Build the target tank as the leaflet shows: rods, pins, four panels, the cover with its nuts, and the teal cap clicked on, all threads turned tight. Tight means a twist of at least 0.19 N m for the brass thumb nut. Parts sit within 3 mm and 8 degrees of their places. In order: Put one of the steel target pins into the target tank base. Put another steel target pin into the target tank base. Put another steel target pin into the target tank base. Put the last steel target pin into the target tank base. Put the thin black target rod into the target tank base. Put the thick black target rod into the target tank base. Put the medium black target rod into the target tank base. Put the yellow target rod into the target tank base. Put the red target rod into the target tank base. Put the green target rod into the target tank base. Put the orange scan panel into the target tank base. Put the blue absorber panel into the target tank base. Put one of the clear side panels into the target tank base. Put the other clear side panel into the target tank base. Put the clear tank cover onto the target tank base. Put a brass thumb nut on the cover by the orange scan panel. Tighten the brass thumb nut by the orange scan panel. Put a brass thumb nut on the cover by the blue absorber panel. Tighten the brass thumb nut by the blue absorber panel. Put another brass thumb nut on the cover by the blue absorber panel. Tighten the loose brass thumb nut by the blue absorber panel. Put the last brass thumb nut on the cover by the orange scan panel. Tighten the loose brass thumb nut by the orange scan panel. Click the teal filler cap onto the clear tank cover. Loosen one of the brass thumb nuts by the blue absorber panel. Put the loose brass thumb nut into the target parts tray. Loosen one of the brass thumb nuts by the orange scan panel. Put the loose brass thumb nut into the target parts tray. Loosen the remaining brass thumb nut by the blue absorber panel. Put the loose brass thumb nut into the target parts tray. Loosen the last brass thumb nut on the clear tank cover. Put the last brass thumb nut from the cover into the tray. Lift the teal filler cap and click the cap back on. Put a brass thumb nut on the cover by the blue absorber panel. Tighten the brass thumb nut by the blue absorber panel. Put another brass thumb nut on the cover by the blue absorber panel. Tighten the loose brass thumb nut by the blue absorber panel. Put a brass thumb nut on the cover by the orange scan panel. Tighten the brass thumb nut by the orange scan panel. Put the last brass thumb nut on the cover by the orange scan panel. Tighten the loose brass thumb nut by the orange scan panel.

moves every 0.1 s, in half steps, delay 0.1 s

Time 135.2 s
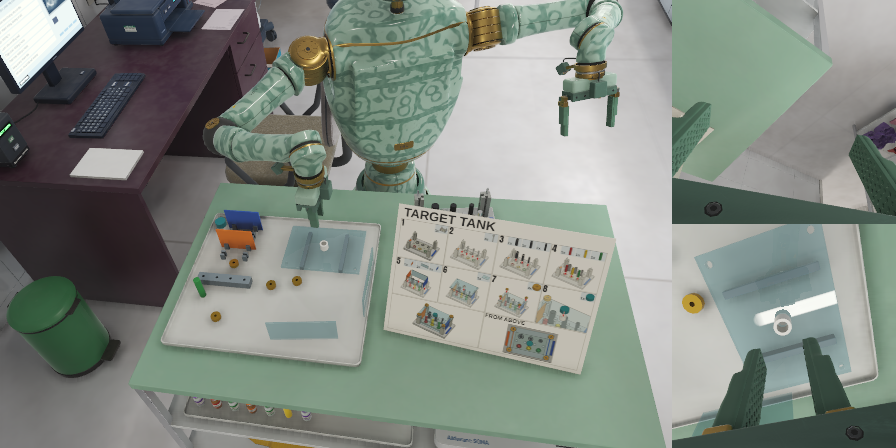C547 R467735471500600501522500597030e413697513 L637710511508592462598500521110e663675597

R395500460e471500533
R397498461e481504524
R398498459e485500520
R398500459
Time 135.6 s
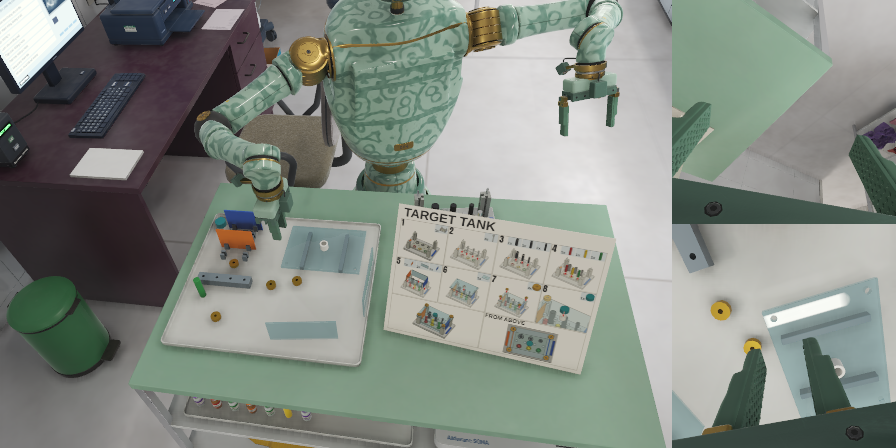C547 R444735462501600501522499597030e406697521 L637710511508592462598500521110e663675597

R398500459
R398500459
R396498458
R398500459497500503500
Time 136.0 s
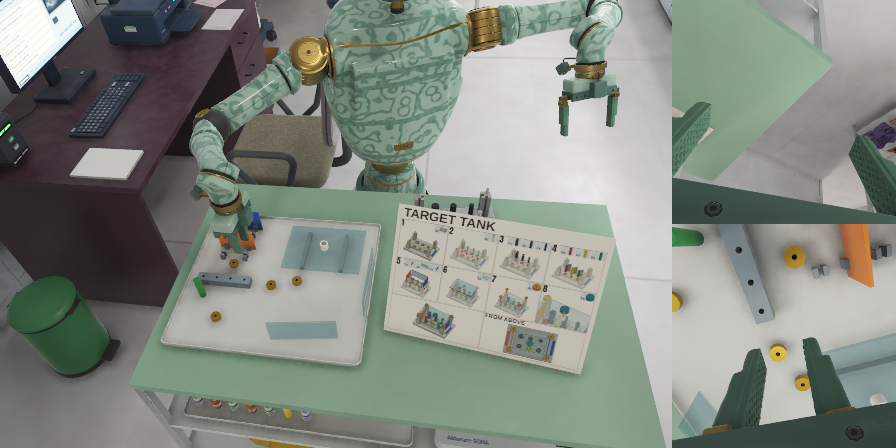C547 R422735453501600501522499597030e405696522 L637710511508592462598500521110e663675597

R402500458
R406504460
R423522467
R441538475
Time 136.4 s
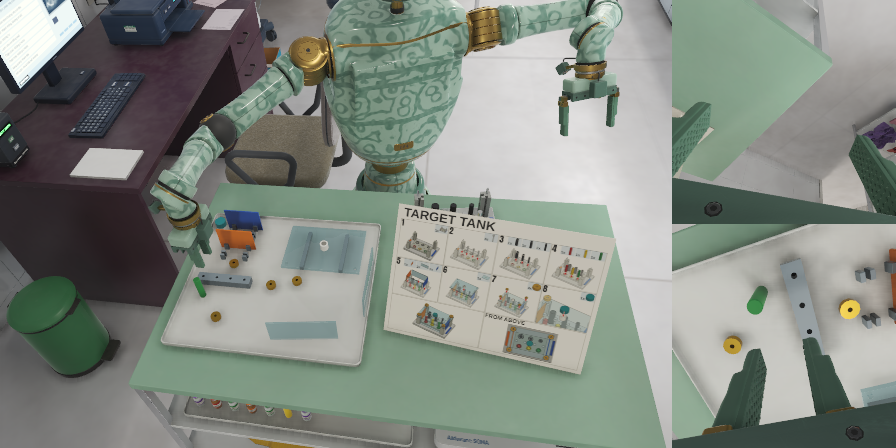C547 R401736445501600501522499597030e410696516 L637710511508592462598500521110e663675597

R467542486
R486536492
R497520497
hold
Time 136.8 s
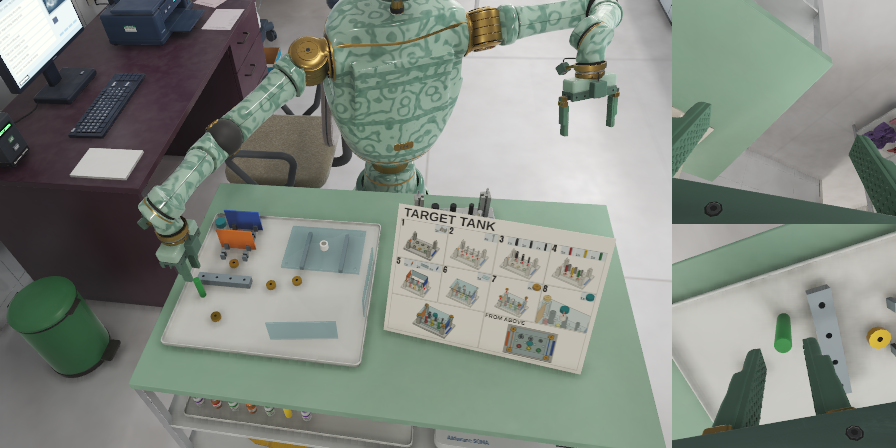C547 R395744443500600500522500598030e415697512 L637710511508592462598500521110e663675597

R500500500
hold
R502502501
R503514499
R503526499
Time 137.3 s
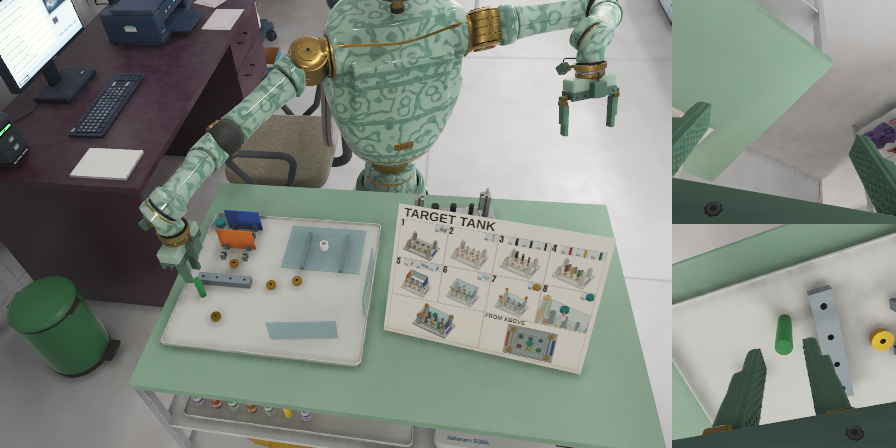C547 R395745443500600500522500598030e414698512 L637710511508592462598500521110e663675597

R503534499
R500534500
R500526500
R500516500
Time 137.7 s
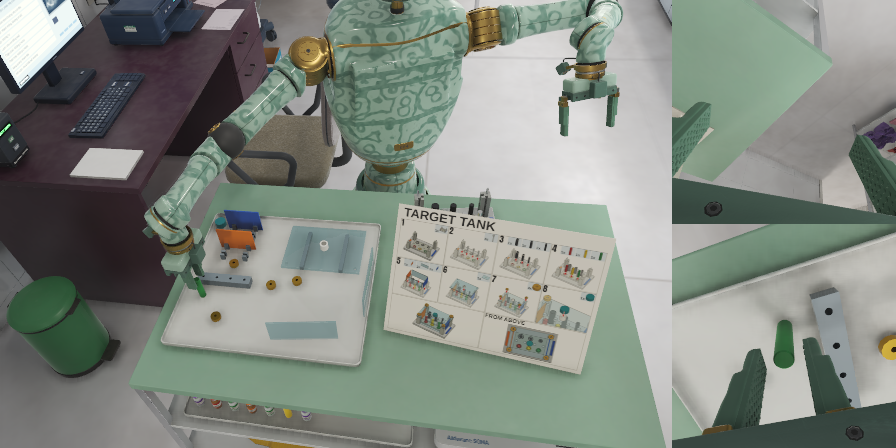C547 R395751442500600500522500598030e415700512 L637710511508592462598500521110e663675597

hold
R500502500
hold
R501498503500500500469
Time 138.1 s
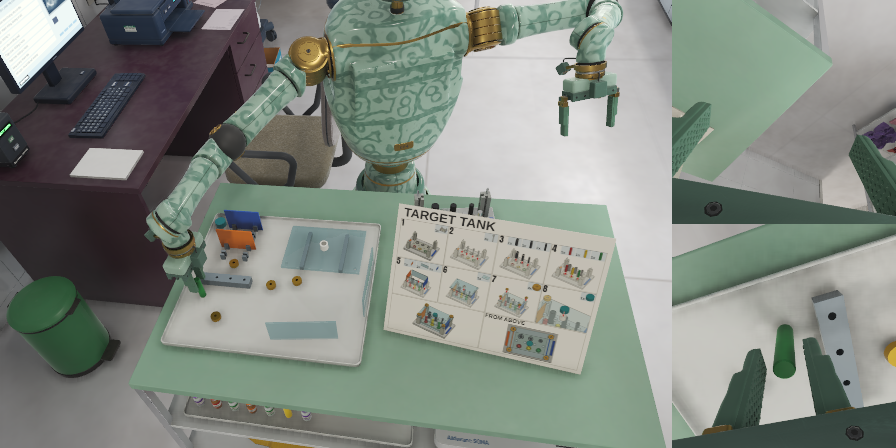C547 R395754442500600500522500598030e416701512 L637710511508592462598500521110e663675597

R501498503
hold
hold
R500490500
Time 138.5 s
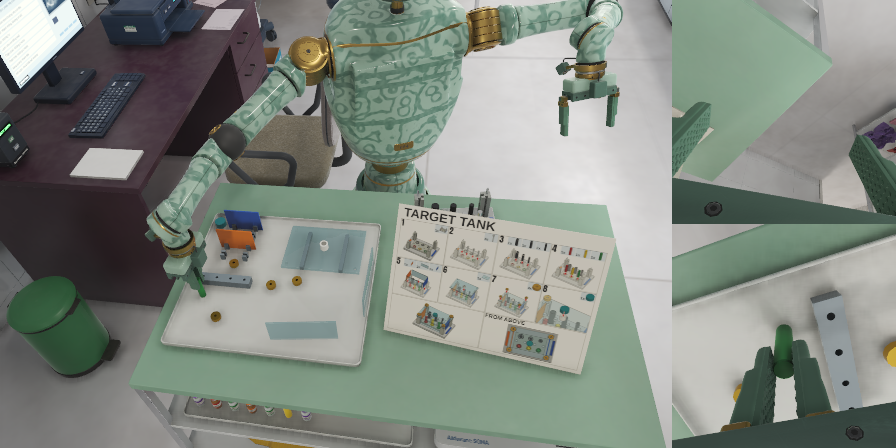C547 R396754442500600500522500598014e416701512 L637710511508592462598500521110e663675597

R500476500
R500452500
R499426502
R501410503501500498500
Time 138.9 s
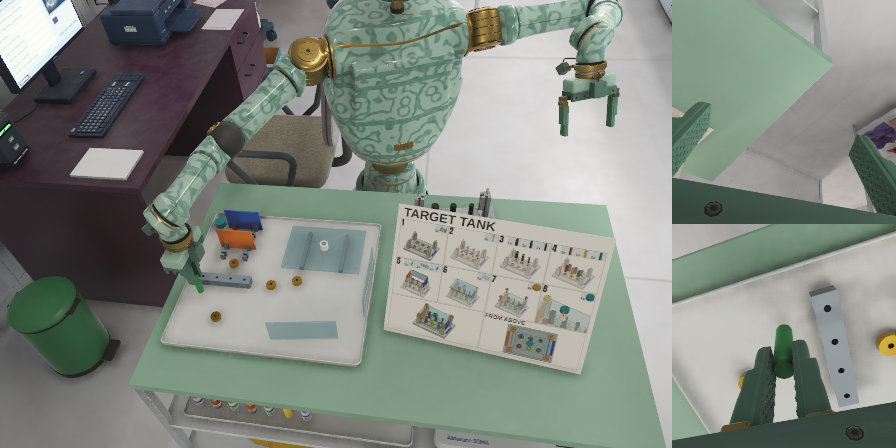C547 R396746442500600500522500598014e415699512 L637710511508592462598500521110e663675597

R503406503501498498500
R517414507500494500500
R539432516502490501500
R561456524502488501500
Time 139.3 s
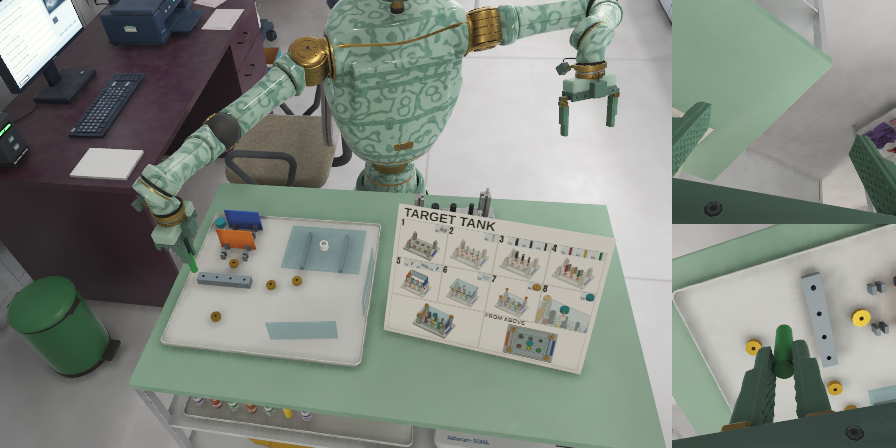C547 R398727443500600499519501598014e414692511 L637710511508592462598500521110e663675597

R581480530501488498500
R596496534501488498500
R602502537503486497500
R604502538503484497500
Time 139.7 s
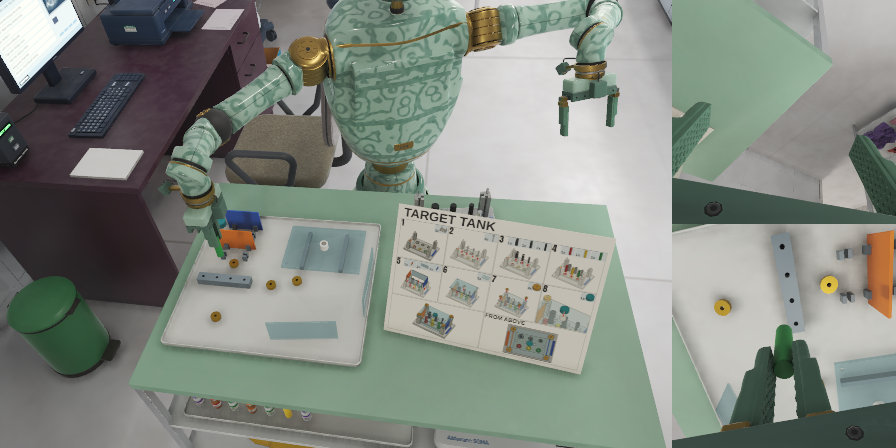C547 R416723449498600499510502599014e408693517 L637710511508592462598500521110e663675597

R604502538503486497500
R605502538503486499500
R606502537503486499500
R606500537503486499500
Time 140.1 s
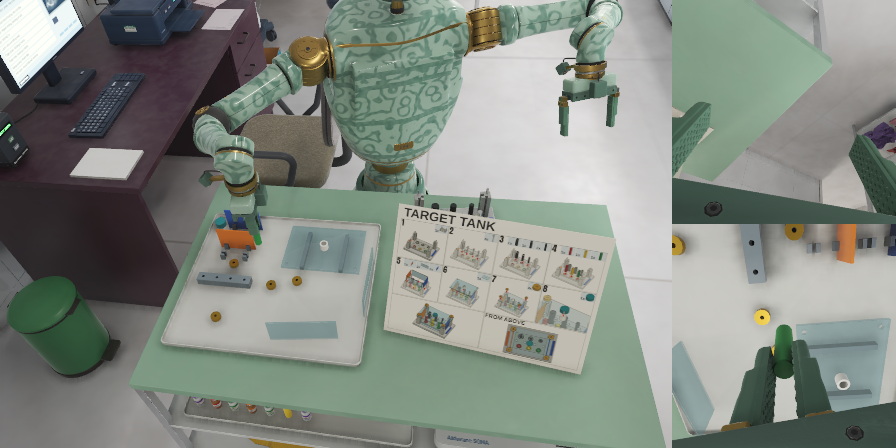C547 R438723457499600499500501600014e407692518 L637710511508592462598500521110e663675597

R604500538503486499500
R605502538501484498500
R606502537501484498500
R606502537503486499500
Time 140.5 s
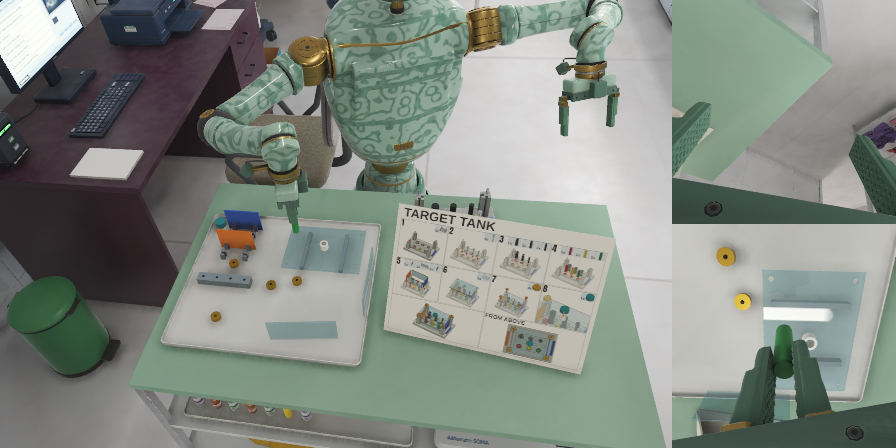C547 R460723464499600499489501599014e411691514 L637710511508592462598500521110e663675597

R604500538503486499500
R604500536501486498500
R605500534501486498500e556486456
R605500529501486498500
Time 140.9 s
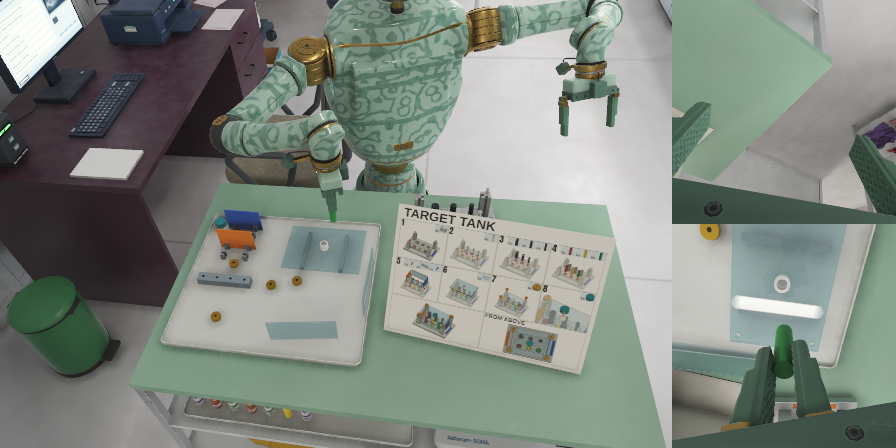C547 R482723472499600500479500598014e420691505 L637710511508592462598500521110e663675597

R606500526501484498500
R608500522501484498500
R607500520500486500500
R607498515500486500500e595502466
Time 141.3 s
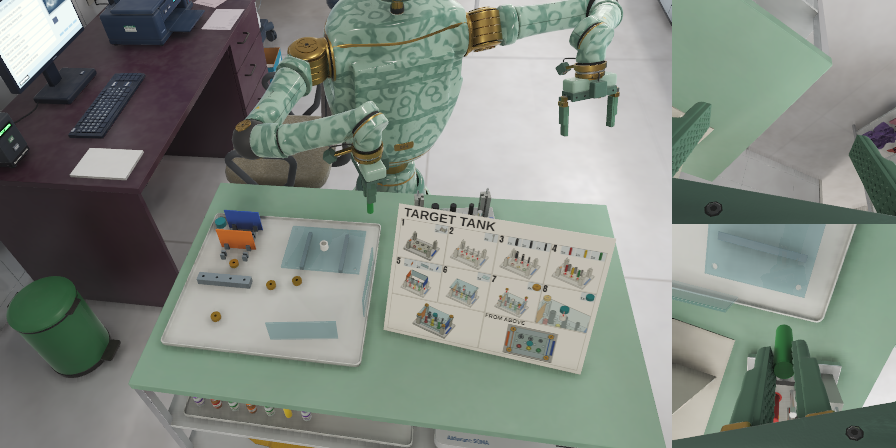C547 R505724477498600500468499595014e436688496 L637710511508592462598500521110e663675597

R606498511501486498500e598506474
R607500504501486498500e599506481
R608500501499486497500e603504487
R607500498498486499500e606504495
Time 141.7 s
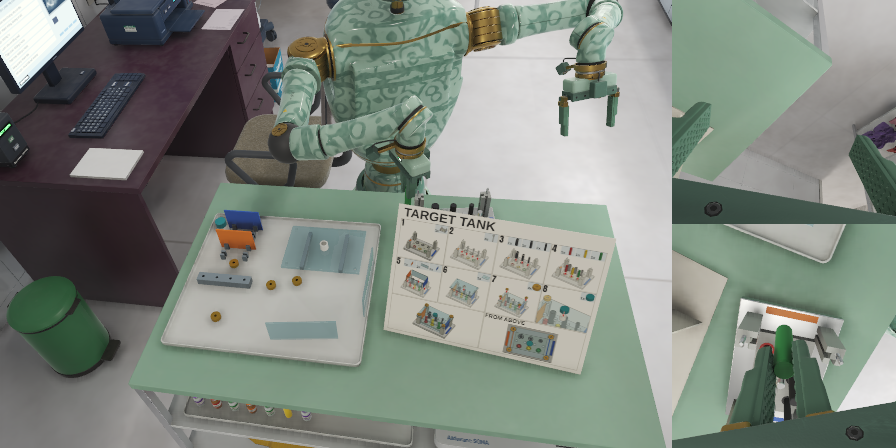C547 R528724478498600501458499591014e457688490 L637710511508592462598500521110e663675597

R607498494498486499500e610504503
R607498489499486497500e610506512
R606500486499486497500e611506521
R594508488499488497500e601510528
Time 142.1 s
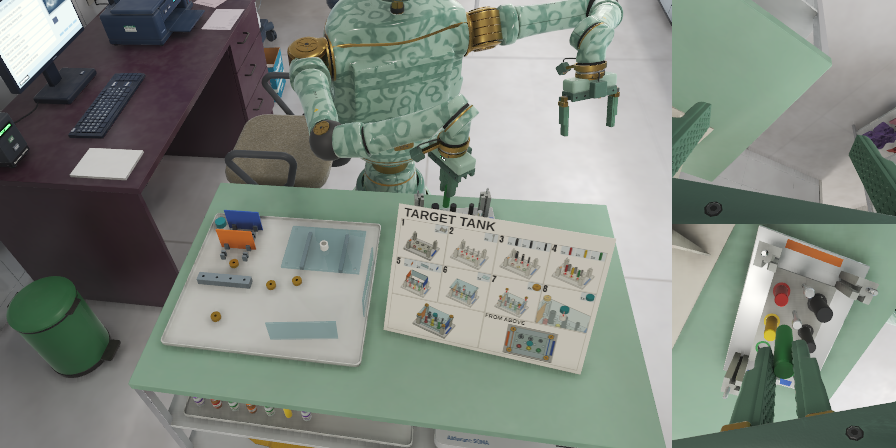C547 R551723477498600500449498586014e481688490 L637710511508592462598500521110e663675597

R578520490499490497500
R556536491497490497500
R528556495496490498500
R510566496498492499500
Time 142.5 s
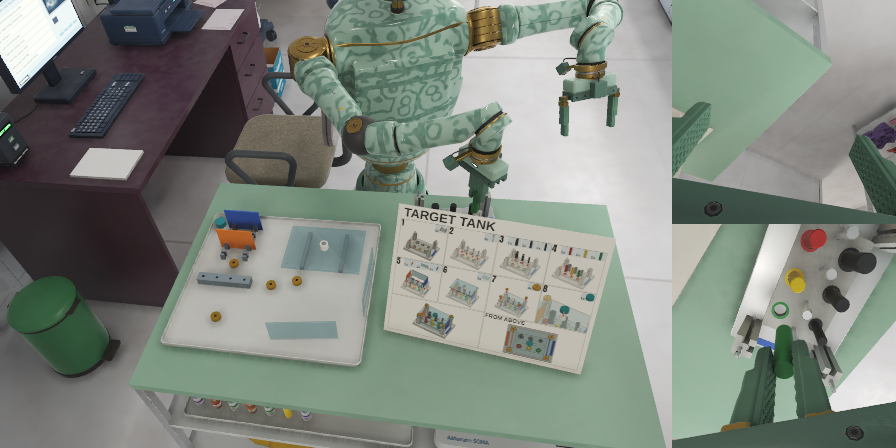C547 R566729475498600500442499581014e500691497 L638710511508592462598500521110e663675597

R502570496
R498560499
R497548501
R500528500
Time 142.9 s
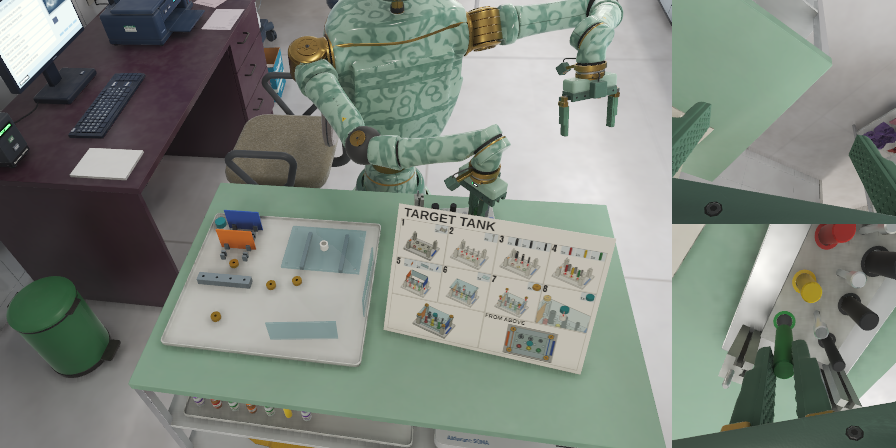C547 R567743475498600500440499580014e501700499 L637710511508592462598500521110e663675597

R500512500
hold
hold
hold
R496504500501500498500
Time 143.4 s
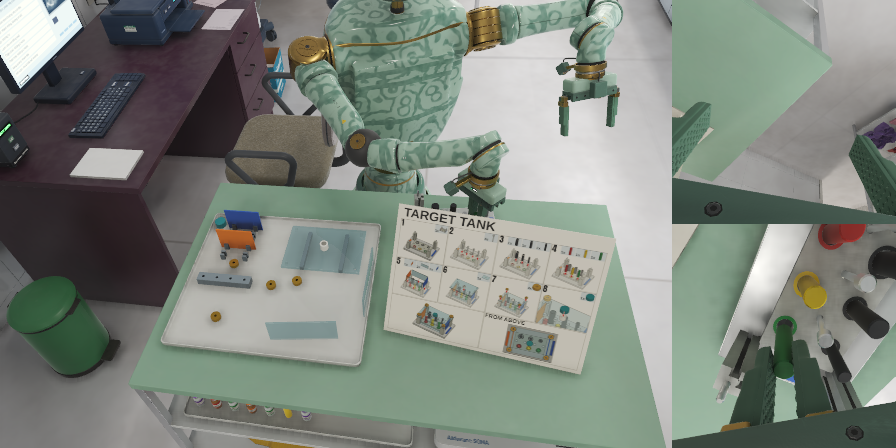C547 R567745475498600500440499580014e501703500 L637710511508592462598500521110e663675597

R494510499
R496512500501500498500
R498510499
R498506499
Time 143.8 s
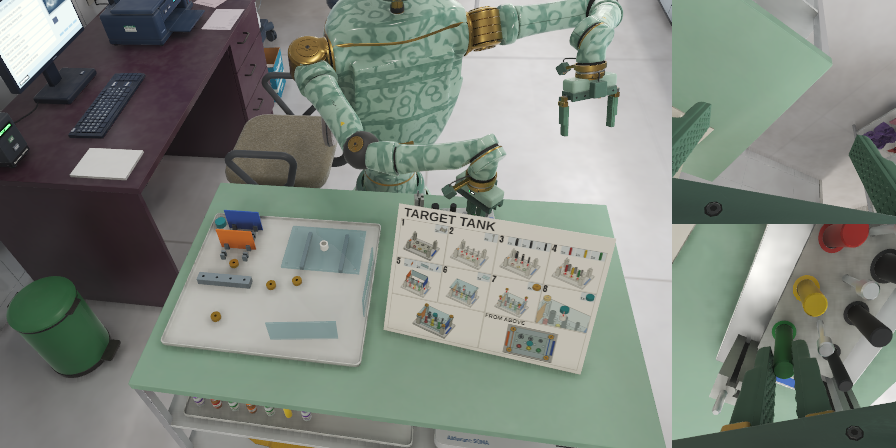C547 R566748475499600500440500580014e500704500 L637710511508592462598500521110e663675597

hold
R499500502
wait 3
R500504500
R498508499
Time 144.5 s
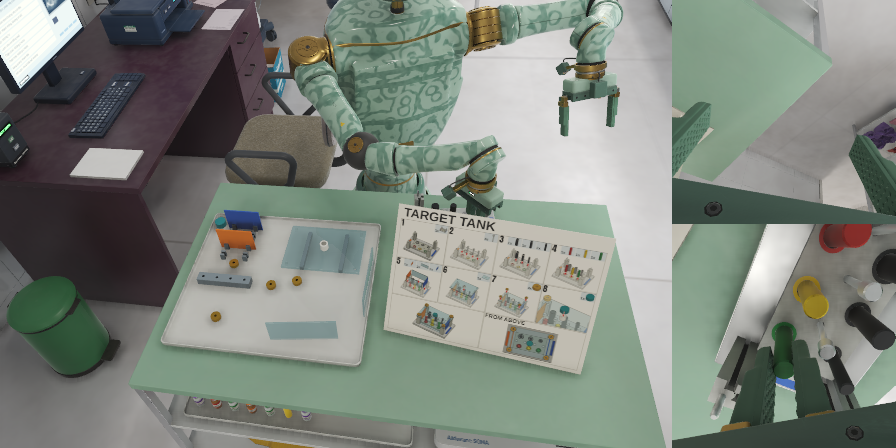C547 R566748475499600500440500580014e499705500 L637710511508592462598500521110e663675597

R500508500
R500504500500500500510
R500502500500500500508
hold
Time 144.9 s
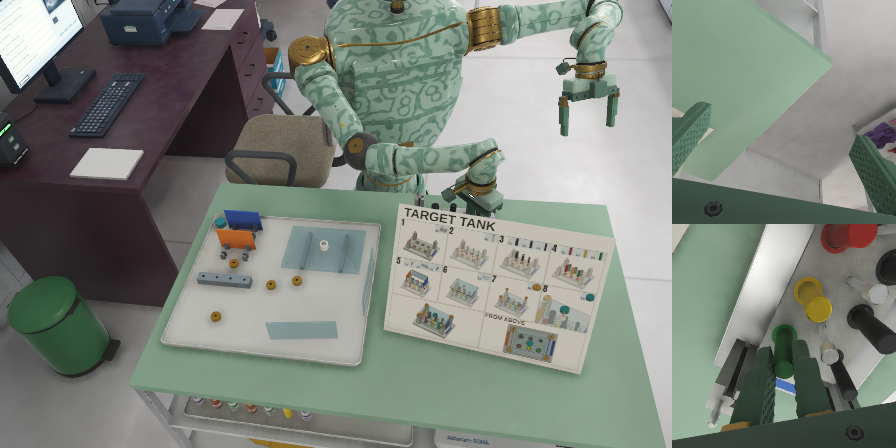C547 R566750474499600500440499580022e500706500 L637710511508592462598500521110e663675597

hold
R499496502
R499484502
R497468501
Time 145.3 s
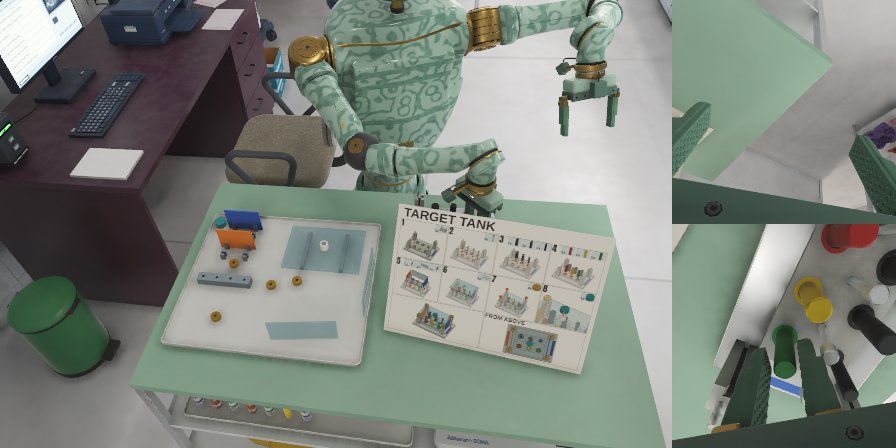C547 R566750474499600500440499580022e500706500 L637710511508592462598500521110e663675597

R497450501
R495438502500500500527
R477444503500504500500
R455460503500508500500
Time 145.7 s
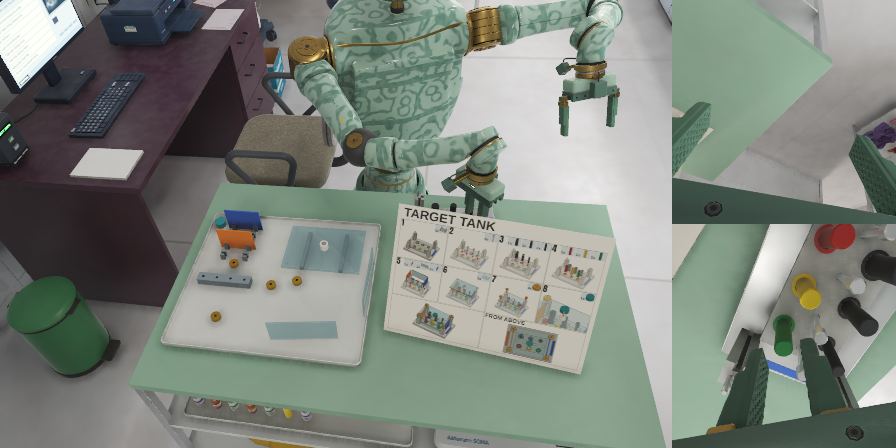C547 R565740474500600500440500580042e499700498 L637710511508592462598500521110e663675597

R431480503500510500500e432500475
R413494504502512501500e414508477
R403500504502514501500e400506479
R395500505502514501500e393500485
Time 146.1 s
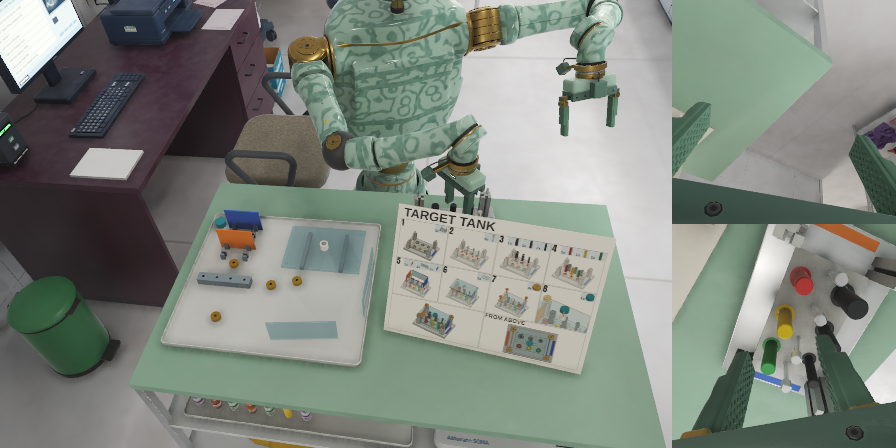C547 R552735475500600499446501584049e485699493 L637710511508592462598500521110e663675597

R393500506502514501500e392498493
R391502506501516503500e395498501
R393502506501516503500e397498508
R394502505502516501500e398496515
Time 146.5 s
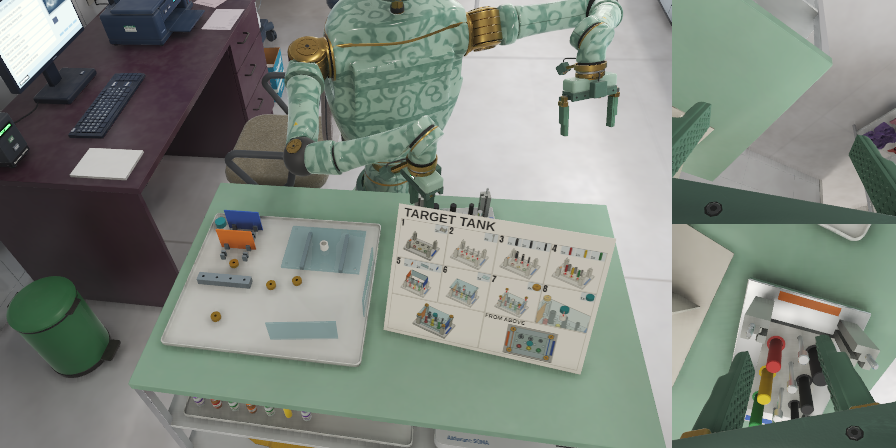C547 R530735476500600499455501589049e462699491 L637710511508592462598500521110e663675597

R391500506502516501500e398496524
R393500506502514501500e404496531
R391500506502514501500e406496538
R392502504501516503500
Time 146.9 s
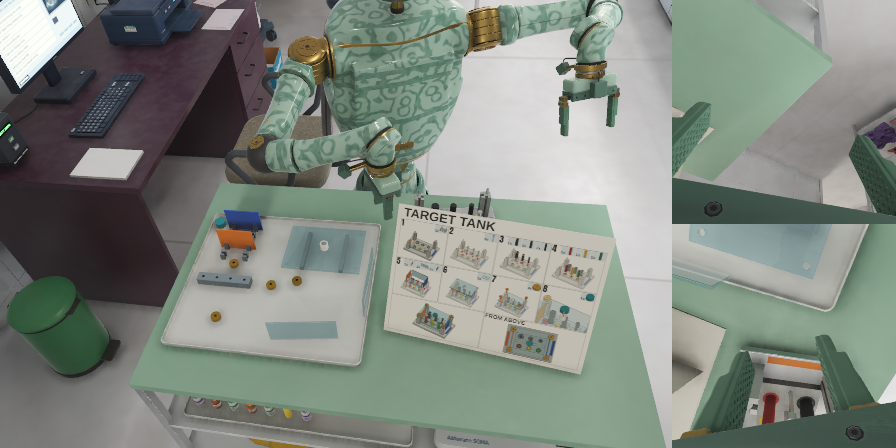C547 R507735477501600499466501594049e440699496 L637710511508592462598500521110e663675597

R394502505501516503500
R393500506502516501500
R391500506502516501500
R394500505500514500500
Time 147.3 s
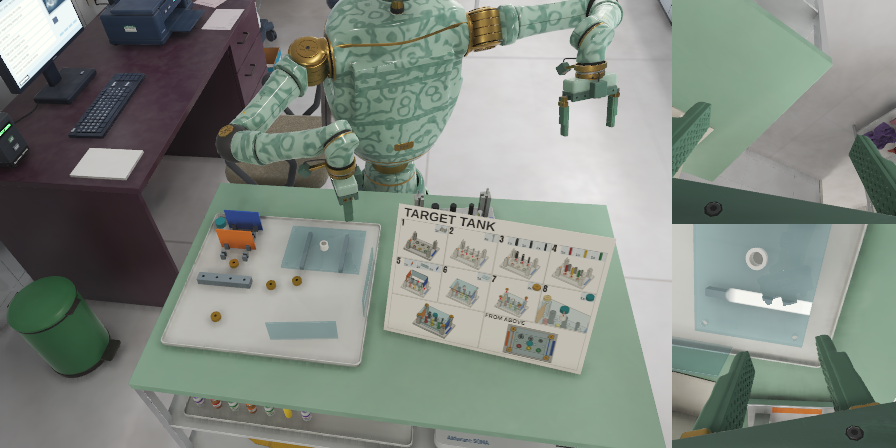C547 R484735478500600500477500597049e420697507 L637710511508592462598501521110e663675597

R394500505500514500500
R394500505501516503500
R394500505501516503500
R396500504500514500500
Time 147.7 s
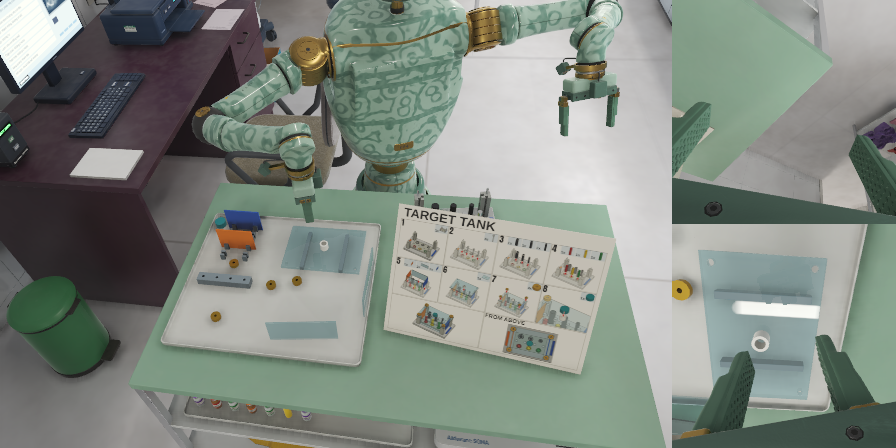C547 R461735479500600500488500599049e404693522 L637710511508592462598500521110e663675597

R395500505500514500500
R394500505499516502500
R394498505499516502500
R396498504500514500500
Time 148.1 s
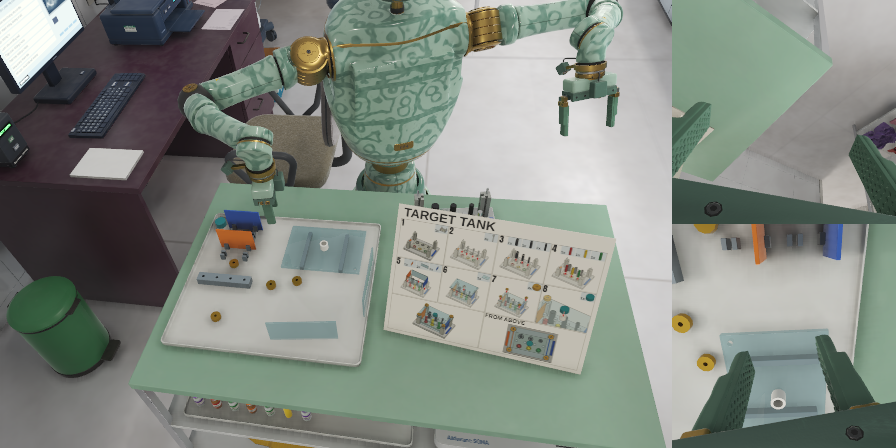C547 R438735480500600500499500600049e395685538 L637710511508592462598500521110e663675597

R399498503500514500500
R407504504499514502500
R420520503499514502500
R440534503500512500500
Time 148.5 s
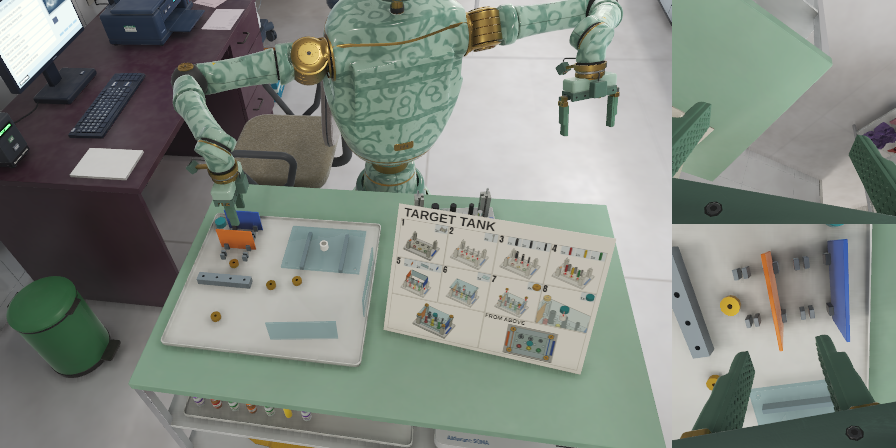C547 R417735480500600500510500599049e391677548 L637710511508592462598500521110e663675597

R464538502
R485532500499504502500
R496518500
R502506501
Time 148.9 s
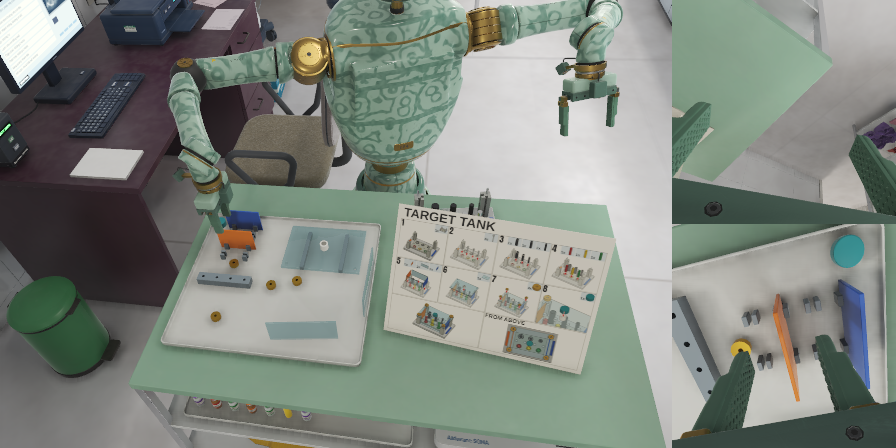C547 R408743481500600500516500599049e391676550 L637710511508592462598500521110e663675597

hold
hold
R500514500502498501472
R502528501
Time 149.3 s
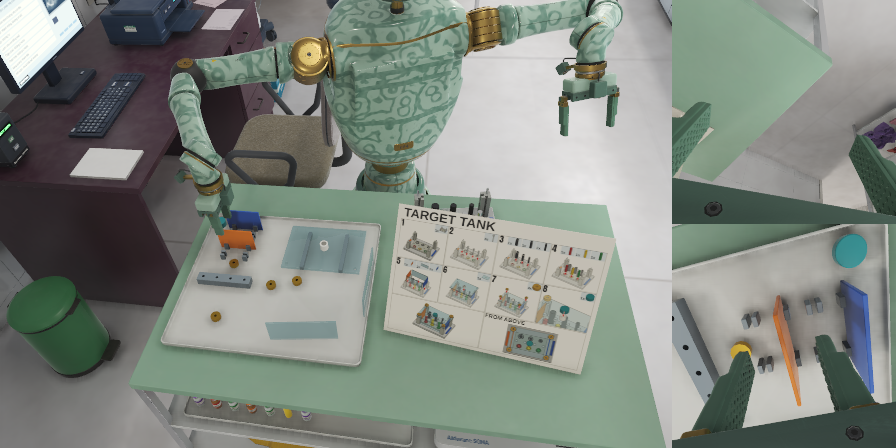C547 R408744481500600500516500599049e391676550 L637710511508592462598500521110e663675597

R502534501
R500534500
R500526500
R500516500
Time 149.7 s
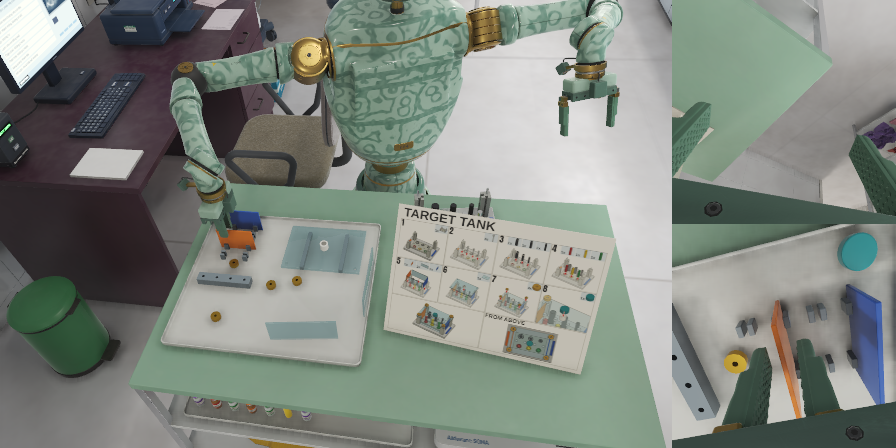C547 R408751481499600501515499599021e391678548 L637710511508592462598500521110e663675597

hold
hold
hold
R500500500500500500478
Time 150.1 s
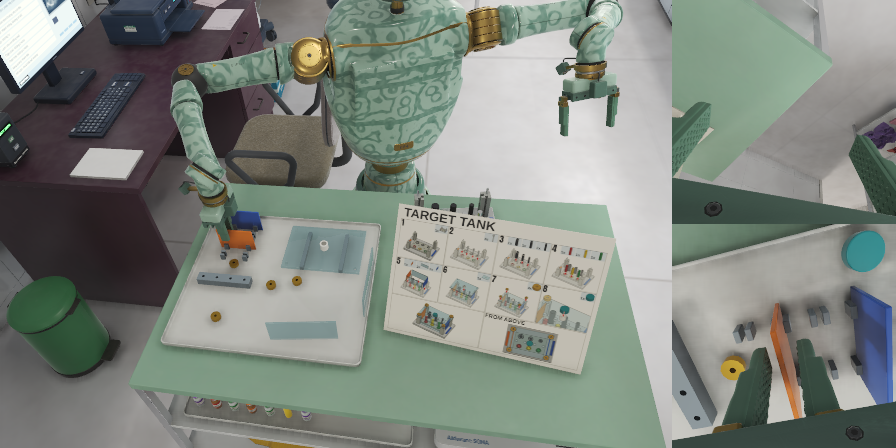C547 R408753481499600501515499599021e391679548 L637710511508592462598500521110e663675597

hold
hold
hold
R499490502
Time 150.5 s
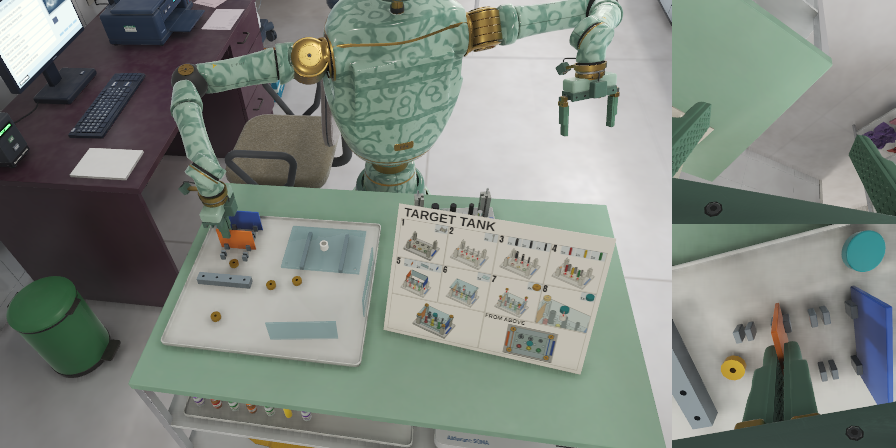C547 R408753481499600501516499599003e391679548 L637710511508592462598500521110e663675597

R499476502
R502454501
R501434503
R501418503502502501500
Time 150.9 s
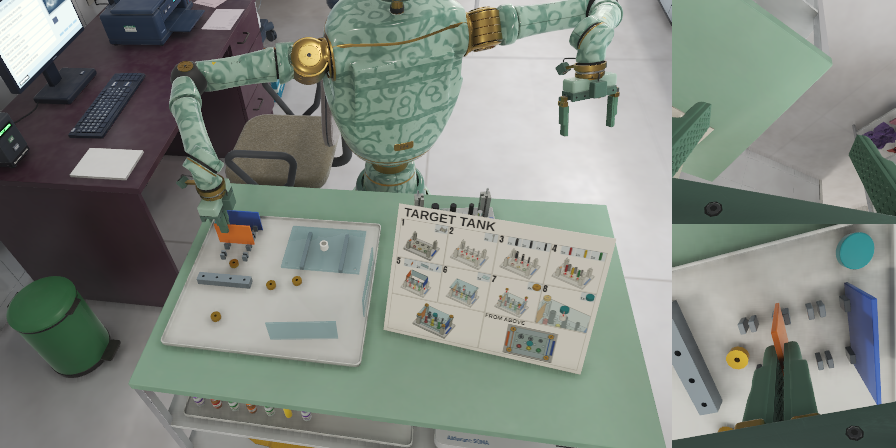C547 R408746481499600501516499599003e391677549 L637710511508592462598500521110e663675597

R501404503503506499500
R514404502501514498500
R538416503500524500500
R567442507502530501500
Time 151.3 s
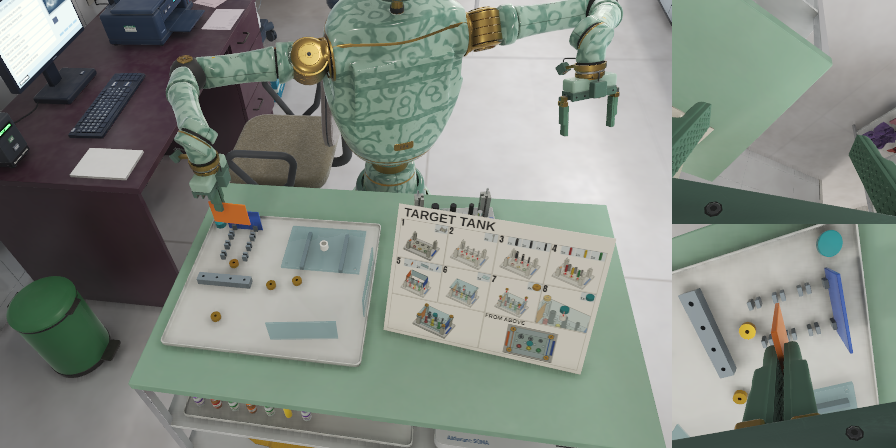C547 R411726481500600501523499597003e391675550 L637710511508592462598500521110e663675597

R588472507503532499500
R602492506501532498500
R609498505501534498500
R611500506501534498500
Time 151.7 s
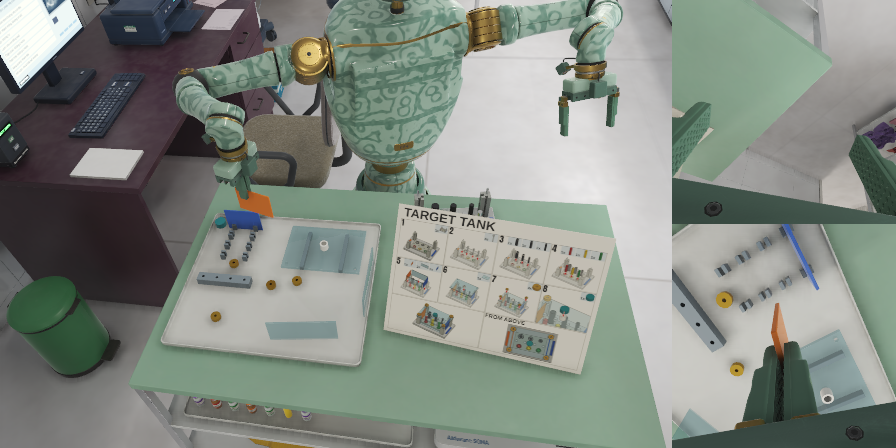C547 R430720482499600501546500589003e393680543 L637710511508592462598500521110e663675597

R612500507501534498500
R612500507501536498500
R611500506501536498500
R610500508501536498500e551496426
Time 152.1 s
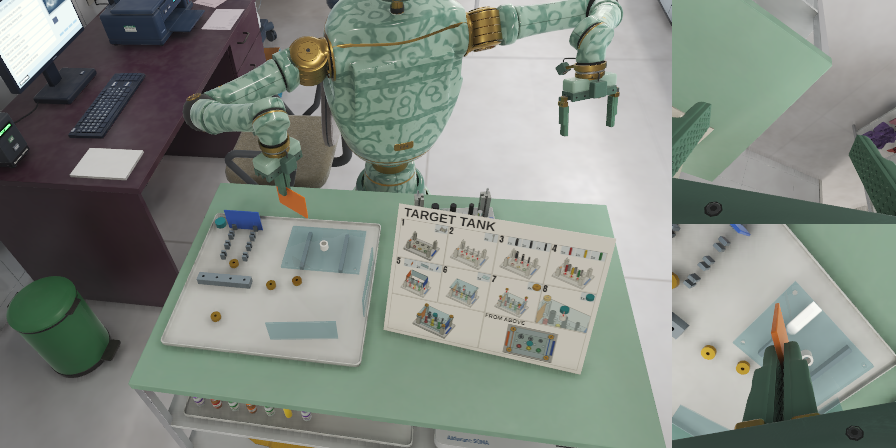C547 R454721483499600500567500574003e400689528 L637710511508592462598500521110e663675597

R612498508501536498500e555486428
R610498508501536498500e564488427
R610500508501536498500e571492430
R612500507499536497500e578490433
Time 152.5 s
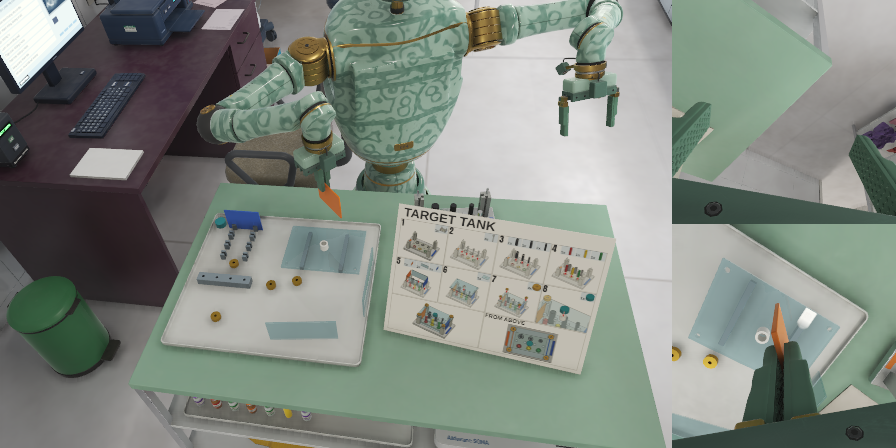C547 R478721484499600500584501554003e412687512 L637710511508592462598500521110e663675597

R612498507499534497500e583486438
R611500506501534498500e587484444
R611498506501536498500e593484450
R612498507501536498500e599484457
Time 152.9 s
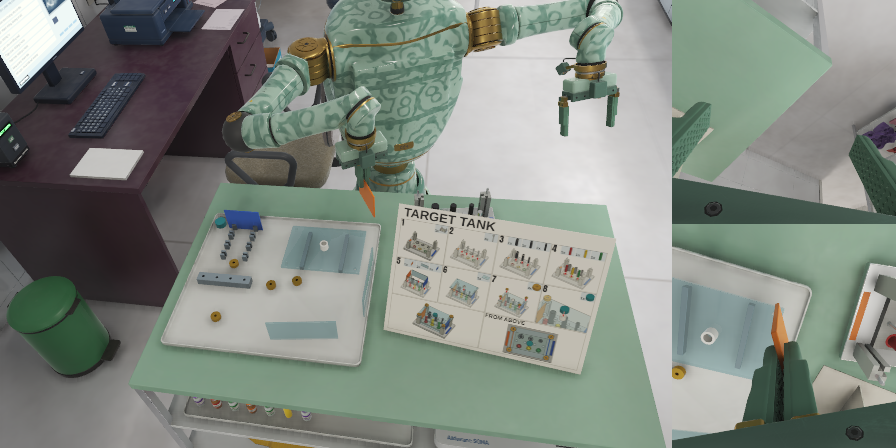C547 R502721486498600500595502531003e431684498 L637710511508592462598500521110e663675597

R611500506499536497500e599484466
R605500508501534498500e595484475
R595500506501530498500e588486483
R575510504499522497500e569500490
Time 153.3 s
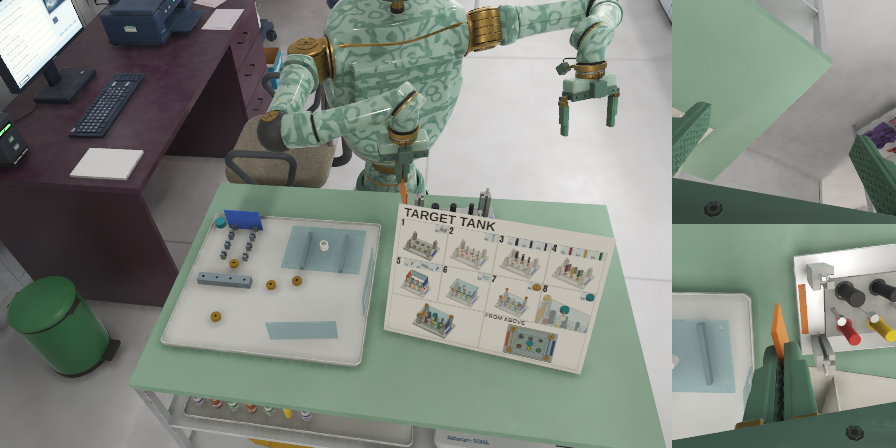C547 R525720487497600500600503506003e452679490 L637710511508592462598500521110e663675597

R548530501499512497500
R525540502
R511542500501502498500
R502530501501502498500
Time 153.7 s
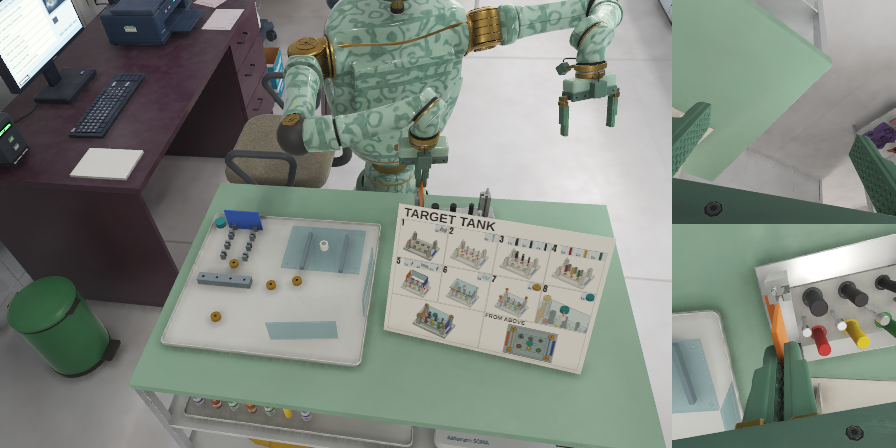C547 R534727488498600500600502498003e463682489 L637710511508592462598500521110e663675597

R500514500
hold
hold
hold
R497504501
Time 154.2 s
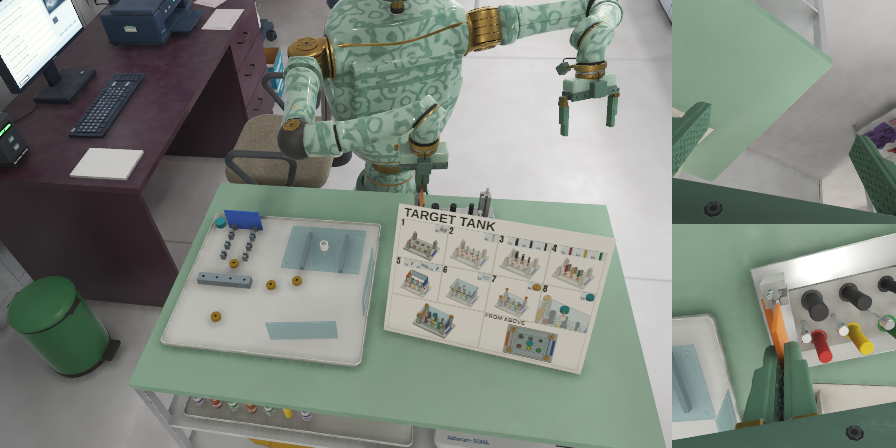C547 R534730487498600500600502498003e463685489 L637710511508592462598500521110e663675597

R497510501
R499512502
R500510500
R500510500
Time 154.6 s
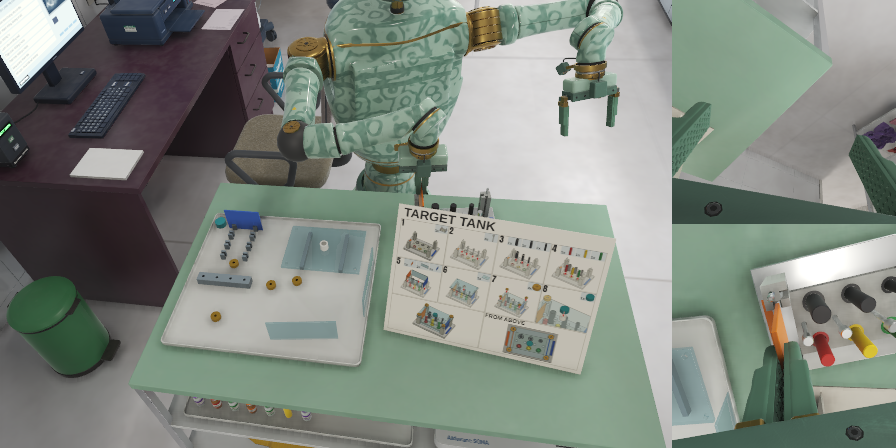C547 R534732487498600500600502498003e463686489 L637710511508592462598500521110e663675597

R499508502
R499504502
hold
hold
R500514500
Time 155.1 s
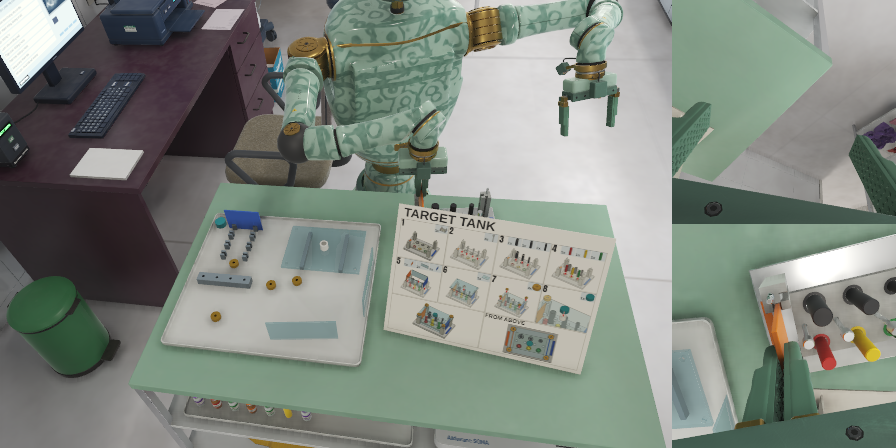C547 R534733487498600500600502498003e463688489 L637710511508592462598500521110e663675597

R498530499e501532503
R498546499
R500552500
R499548502
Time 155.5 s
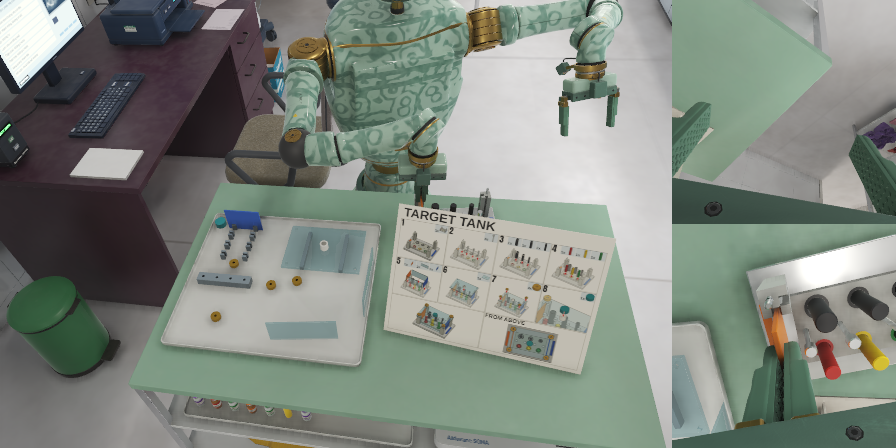C547 R534740487498600500600502498003e463693490 L637710511508592462598500521110e663675597

R499540502
R498526499
R498514499498500499510
R500506500
